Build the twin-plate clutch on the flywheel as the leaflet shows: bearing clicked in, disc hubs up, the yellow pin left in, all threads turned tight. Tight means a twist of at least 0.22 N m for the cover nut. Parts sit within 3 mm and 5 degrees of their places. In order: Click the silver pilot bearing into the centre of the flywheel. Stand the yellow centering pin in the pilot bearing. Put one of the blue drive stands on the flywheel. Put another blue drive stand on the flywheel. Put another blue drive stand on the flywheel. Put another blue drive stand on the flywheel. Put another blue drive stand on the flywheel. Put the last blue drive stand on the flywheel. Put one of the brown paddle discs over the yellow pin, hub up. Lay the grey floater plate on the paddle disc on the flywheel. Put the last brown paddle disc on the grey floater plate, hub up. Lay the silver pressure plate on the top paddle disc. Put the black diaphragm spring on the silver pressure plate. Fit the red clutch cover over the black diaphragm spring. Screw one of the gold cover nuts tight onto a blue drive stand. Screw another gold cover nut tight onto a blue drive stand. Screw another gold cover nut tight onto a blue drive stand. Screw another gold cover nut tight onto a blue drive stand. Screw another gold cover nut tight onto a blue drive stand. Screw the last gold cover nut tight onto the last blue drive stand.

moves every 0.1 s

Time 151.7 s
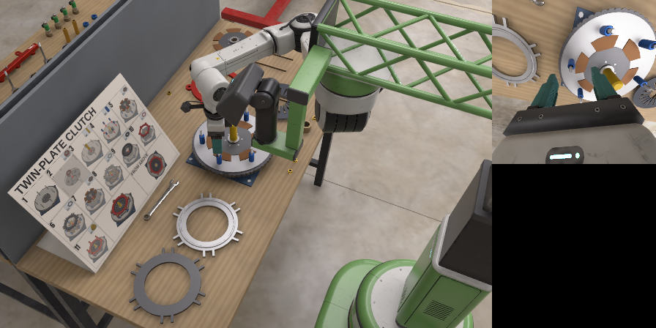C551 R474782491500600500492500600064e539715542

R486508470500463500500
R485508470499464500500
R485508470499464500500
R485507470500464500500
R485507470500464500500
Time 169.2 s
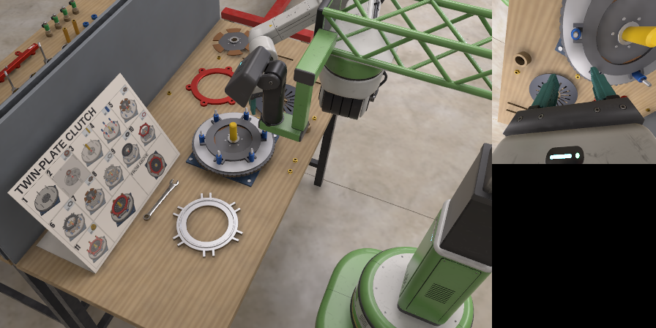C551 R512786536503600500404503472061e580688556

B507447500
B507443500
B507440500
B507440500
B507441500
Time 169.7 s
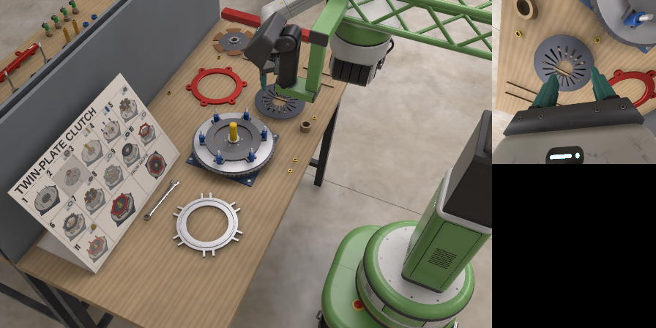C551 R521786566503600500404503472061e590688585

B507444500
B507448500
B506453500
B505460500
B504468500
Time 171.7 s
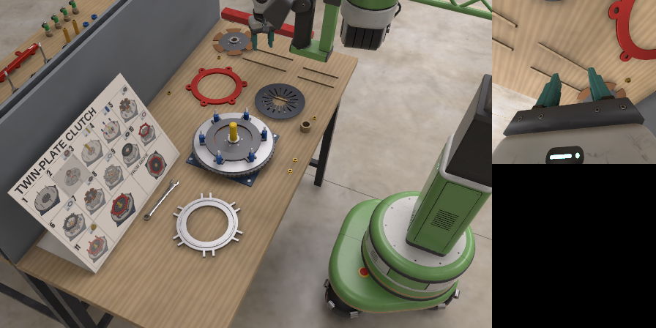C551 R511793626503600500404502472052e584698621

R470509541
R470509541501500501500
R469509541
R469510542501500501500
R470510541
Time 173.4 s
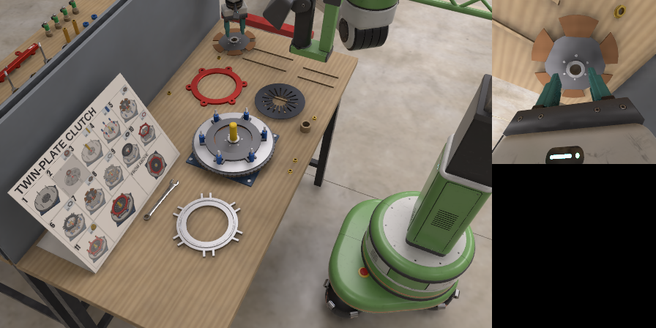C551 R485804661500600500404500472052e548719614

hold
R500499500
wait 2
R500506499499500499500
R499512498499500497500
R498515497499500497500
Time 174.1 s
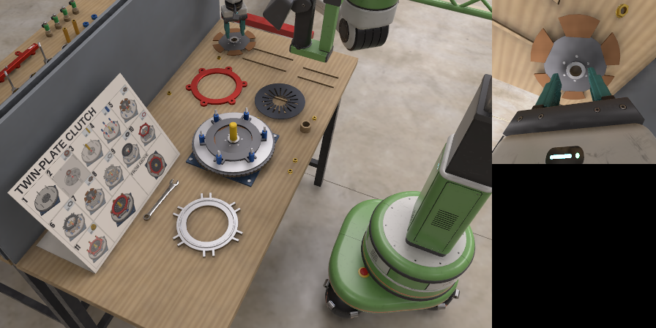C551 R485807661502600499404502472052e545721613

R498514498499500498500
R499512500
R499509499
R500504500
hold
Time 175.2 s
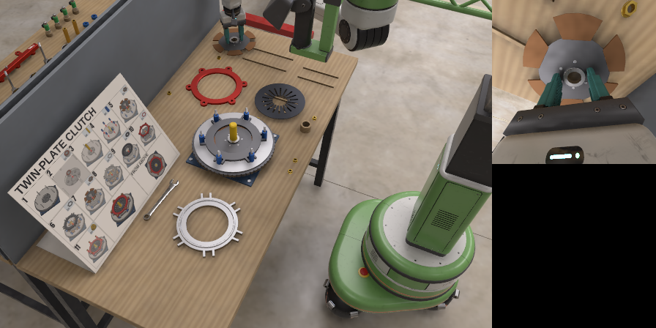C551 R485812660504600498404503472044e540726609

R501499500500500500460
R501499500500500500490
R501499500500500500490
R500499500500500500490
hold
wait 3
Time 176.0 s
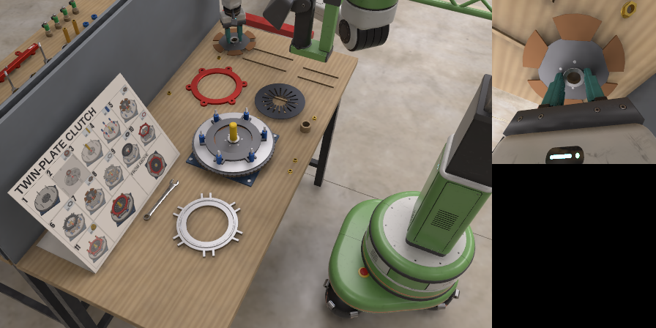C551 R485812660504600498404503472039e540726609

R501490500
R500481497
R499471487500502500500
R500467472500503500500
R501471459500504500500
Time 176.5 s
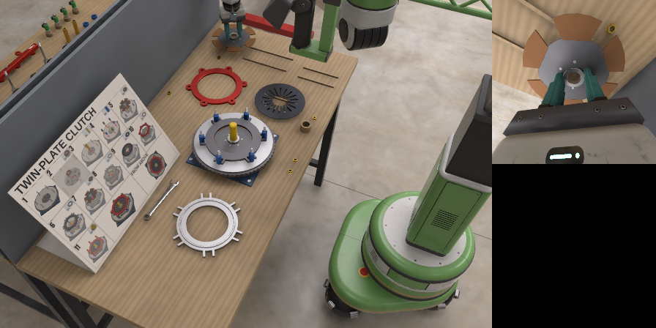C551 R485801653504600499403503475039e548717615

R502479450500504500500
R501485445500504500500
R500485444500505501500
R500484444499505501500
R501484444499505500500
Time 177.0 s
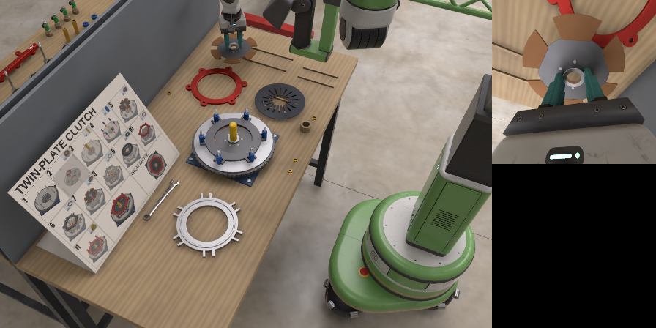C551 R485794625503600499401502483039e559705619

R501485444500505500500
R500485444500505500500
R500485444500505500500
R500485444500505501500
R500485444500505501500
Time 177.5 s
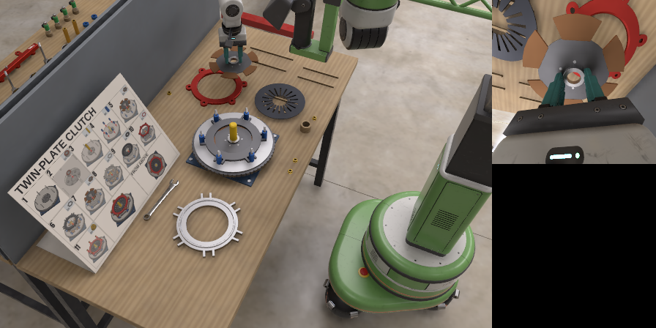C551 R485787596502600500400502493039e557697619

R500485445500505500500
R500485445500505500500
R500485444499504501500
R501484445500504501500
R501485445500505500500
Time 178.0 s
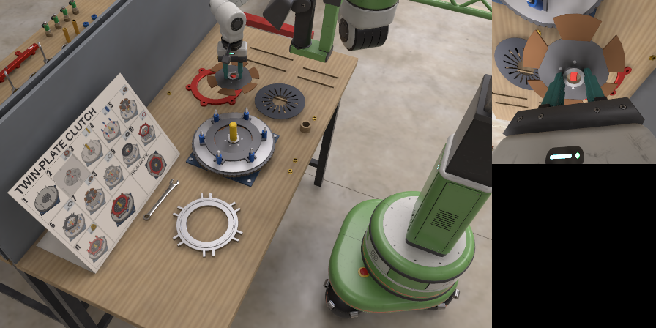C551 R486781567501600500400501502039e546691615

R500485445500505500500
R500485445500505500500
R501485445500505501500
R501485445500505501500
R501485445500504500500
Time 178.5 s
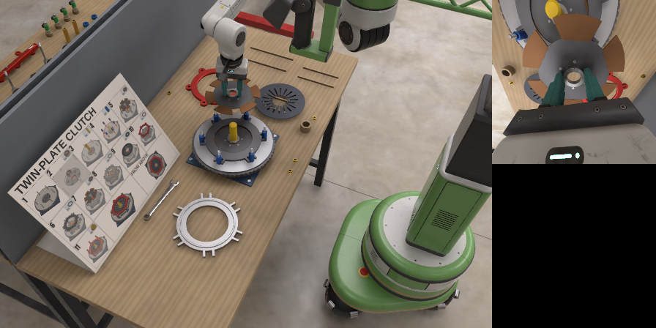C551 R486774538500600500401500512039e528687606

R501485446500504500500
R501489448500505501500
R501495452500504501500
R501507464500503500500
R500517479
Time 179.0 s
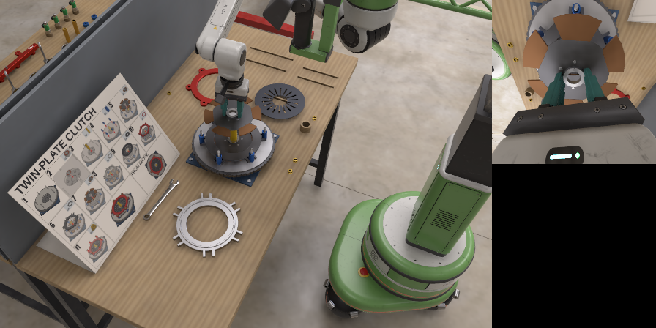C551 R486774515500600501402499519039e509687590

R500519492
R501514497
R501506499
R500501500
hold
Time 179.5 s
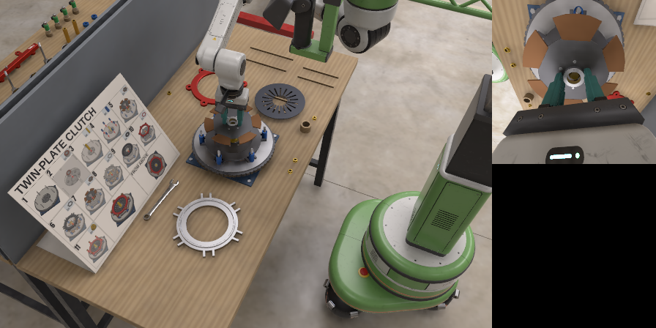C551 R486779514500600501402500519039e506692588

hold
hold
R501502503499501501500
R501506506
R501510505500501500500
R500513502
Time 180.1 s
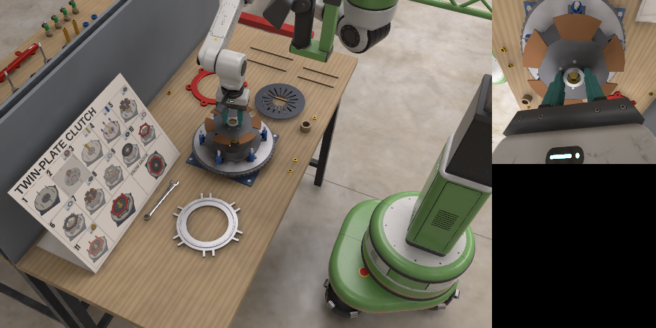C551 R486782515499600500402499520039e507694589

R501521500
R501528500
R500528500
R500522500
R500514500
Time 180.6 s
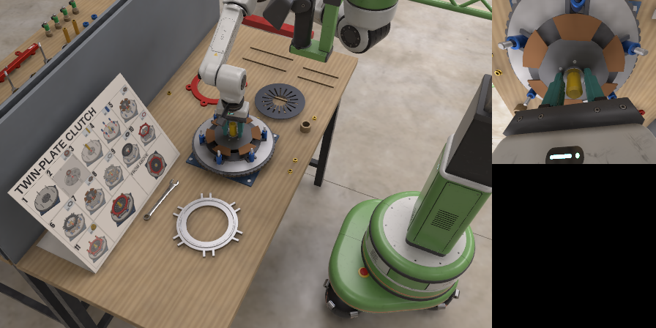C551 R486796515499600500402499520039e506703588

R501508500
hold
R500499500
hold
hold
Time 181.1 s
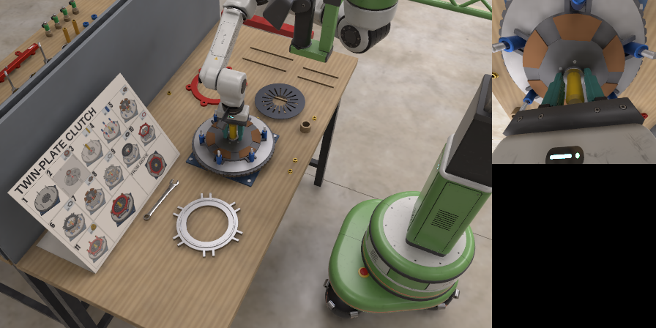C551 R486799515499600500402499520039e505705587

hold
R500499500500500500511
hold
hold
hold
hold
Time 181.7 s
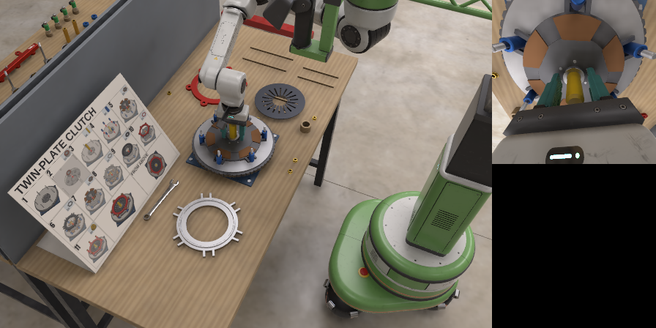C551 R486799515499600500402499520050e505705587

hold
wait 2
R501489500
R501476500
R500461500
R500453498
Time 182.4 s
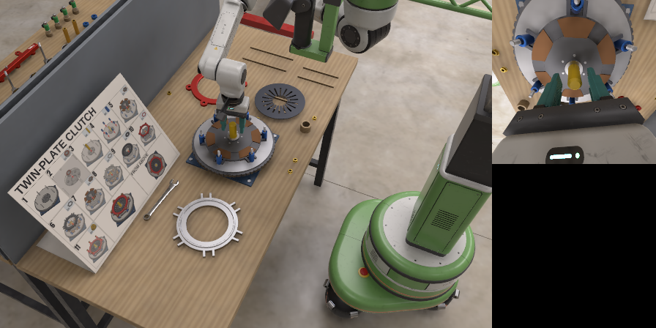C551 R486787515499600500402499520050e506698589

R501454489
R501465477500500500514
R501487463
R502507453500501500500
R503518449
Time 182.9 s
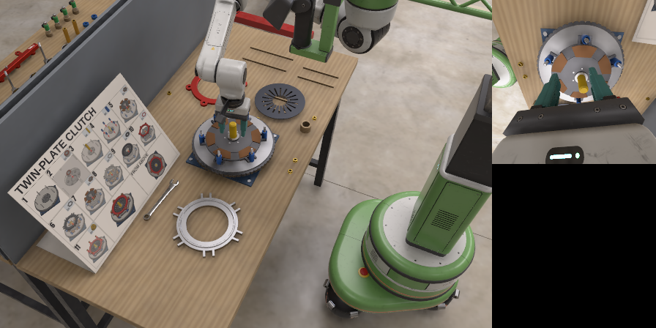C551 R487778499499600500402499521060e499692578

R502519449500501500500
R502519449
R502519448499501500500
R502519449499501500500
R502518449
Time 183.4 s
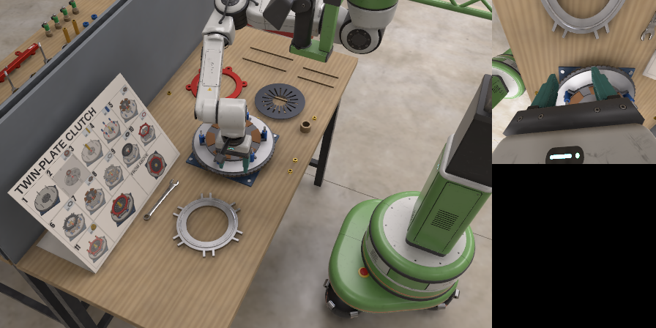C551 R488789472499600500403499522064e487702552

R503518449500501500500
R503518449
R502518449
R501518450499501500500
R502518454
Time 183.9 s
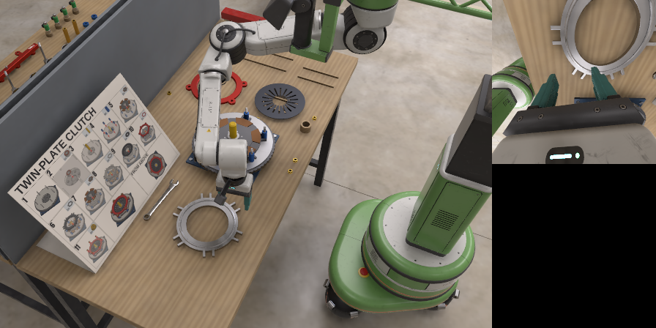C551 R489798445500600500403500524064e484712525

R502517460
R501517474
R500515488
R499509497
hold
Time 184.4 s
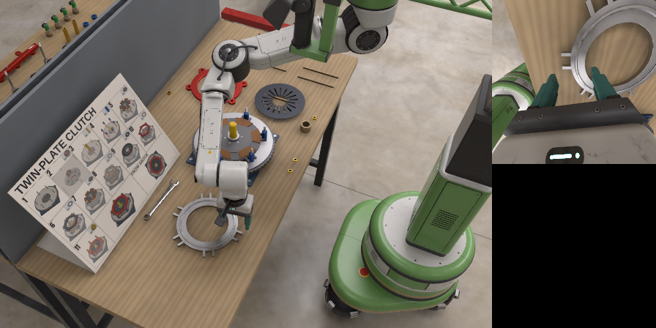C551 R489806436500600500403500524064e486718513

hold
R500500501
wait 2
R500506499
R499513498
R499518499
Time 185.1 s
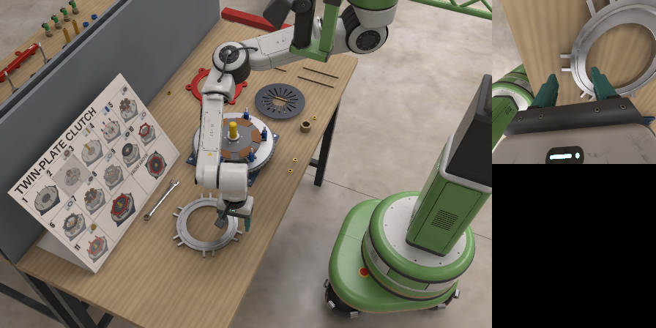C551 R489808436500600500403500524064e487720512

R500517499500501500500
R500514500
R500509500
R500505500
hold
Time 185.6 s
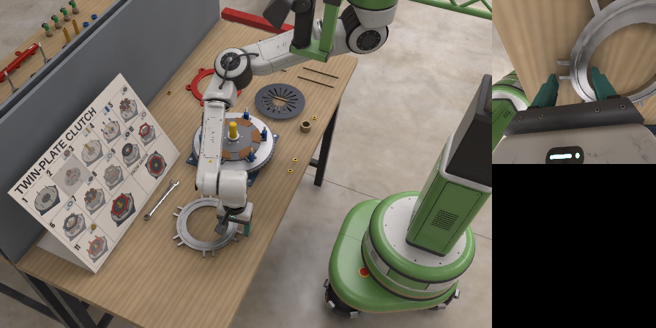C551 R489815435500600500403500525064e488723511

hold
R500500500500500500460
R500500500500500500460
R500500500500500500460
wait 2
R500500501500500500460
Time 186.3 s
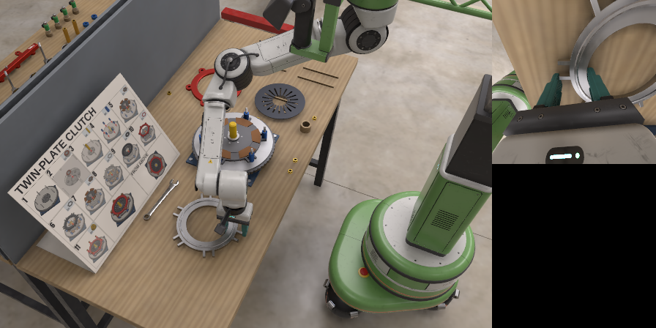C551 R489815435500600500403500525050e488723511

R500500501500500500460
R500500501500500500490
R500500501500501500490
R500500501500501500490
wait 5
R500495501499501498500
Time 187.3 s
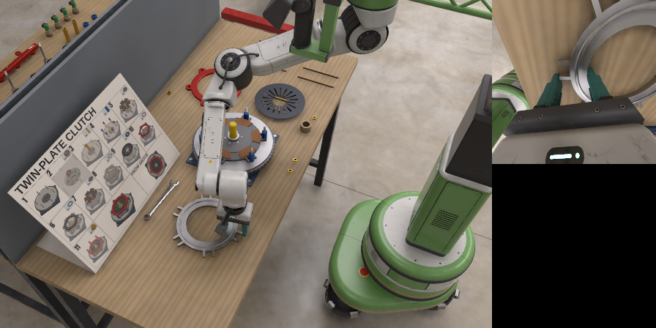C551 R489815435500600500403500523049e488723511

R499490501498501495500
R498482501496501491500
R498477501495501488500
R497474502494501487500
R496473502494501486500
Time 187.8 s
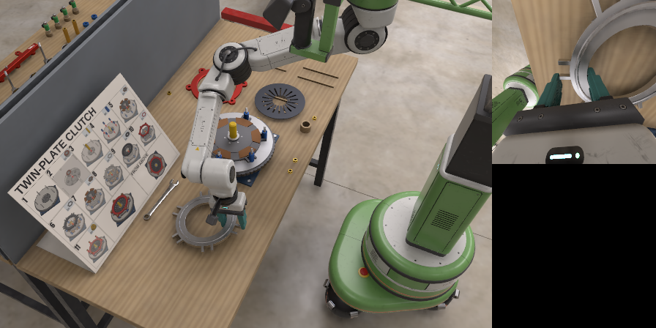C551 R488806436517598492404518522049e487724518

R494473502493501486500
R493473503494502486500
R492474504494501486500
R491475504494501486500
R490476505494501487500
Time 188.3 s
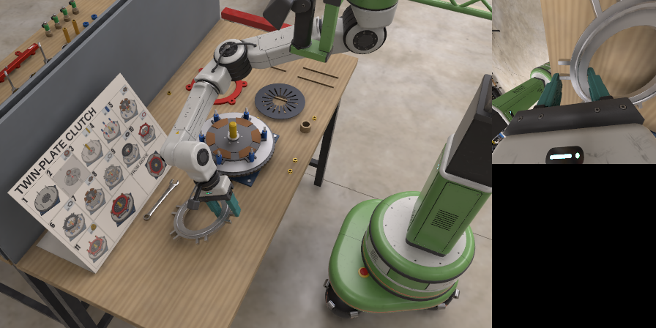C551 R484793438540590482412543518049e487726525

R489476505494501486500
R487477506494501486500
R487477506494501487500
R487476506495501487500
R489473505495501488500
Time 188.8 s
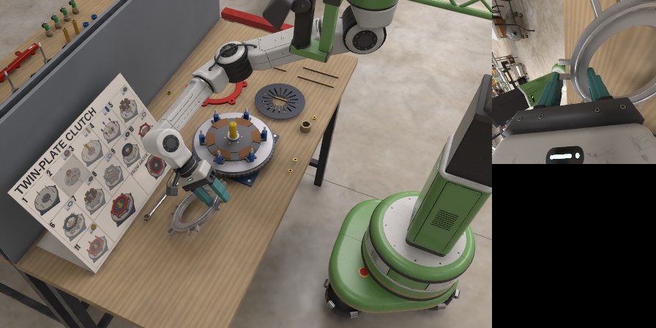C551 R478782441561575473425565513049e488729525

R495466502497501492500
R500456499
R504452497
R506453497499500503500
R508456497
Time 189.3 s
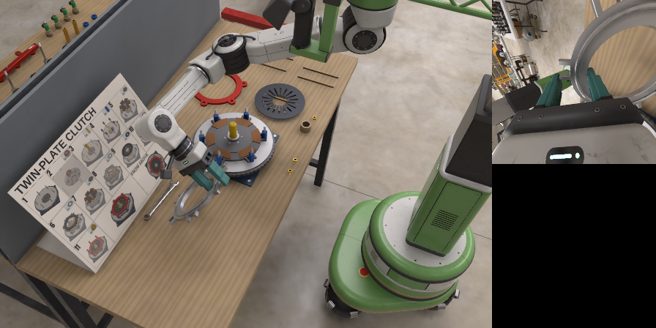C551 R479762440565570470430570512049e486722527

R508457499
R509459507500502503500
R510463516501504503500
R510472528501506503500
R510483536500508503500
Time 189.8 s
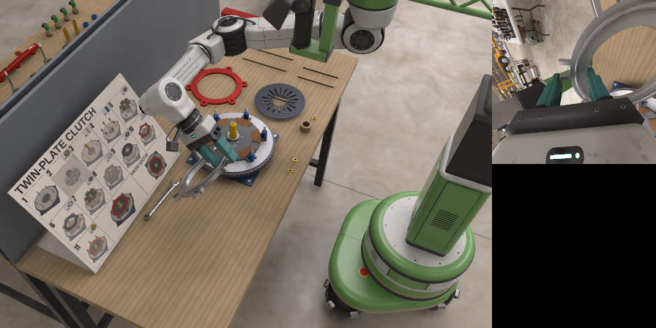C551 R485745448561571467430569518049e485715538

R510491543500509503500
R509495544501509502500
R509497544501510502500
R509498544500510503500
R509497544500509503500
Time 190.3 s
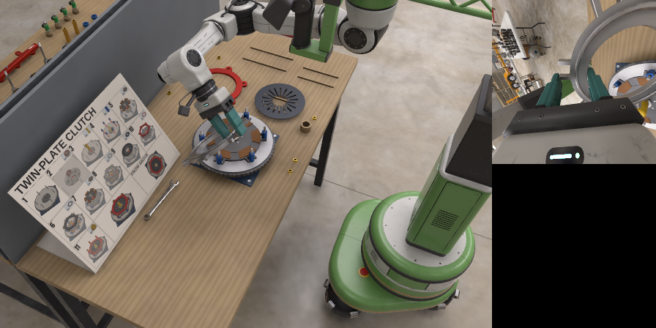C551 R491744470554572456433568530049e494718566

R508497544501509502500
R508497544501509502500
R509498544500509502500
R509497542500509501500
R508497540500509501500
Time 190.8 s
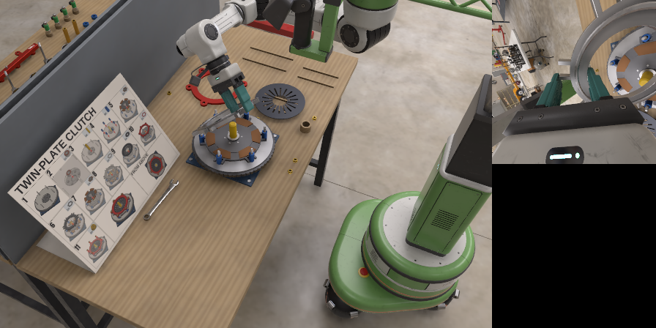C551 R495744492546571447440569541049e510721589

R506498536500507501500
R505500532500506501500e529509522
R502504526501504501500e523508516
R499508522501503501500e519505513
R497511516e513505508
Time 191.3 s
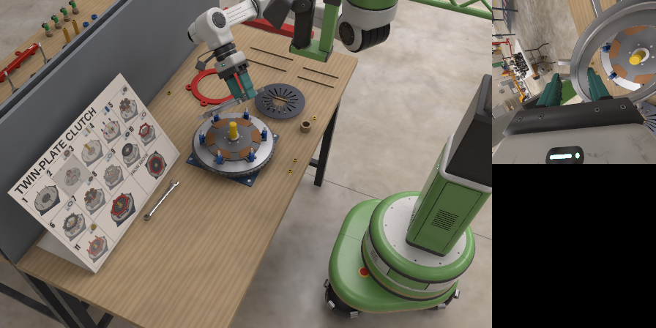C551 R497748506542570442445570545049e525726600

R496512513501501502500e510505505
R495510509e505501503
R496507506e503498503
R498502503
hold
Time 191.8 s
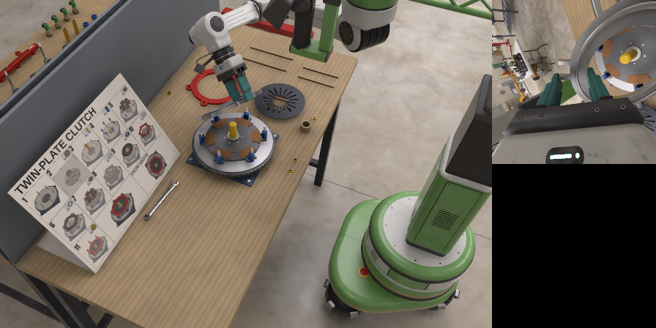C551 R496753509541570442445570545049e528729601

hold
R499503501502500503500
R499509501503499504500
R500514500
R500515500503499503500
R500514500
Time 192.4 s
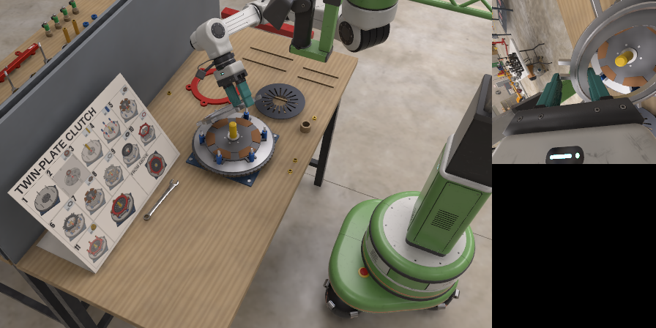C551 R496759509541572444443568546049e528731601

R500512500
R501510500502501503500
R501508500503501503500
R501506499504500503500
R501505498504500503500
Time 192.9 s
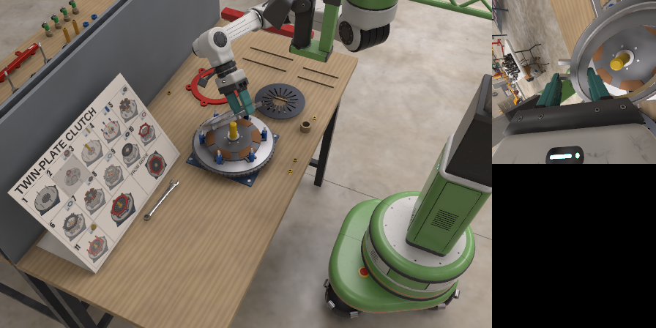C551 R496766508539574445442566548049e529733600

R502506497505500505500
R503507496507500506500
R505510494509500507500
R505512493510500507500
R505513494510500507500
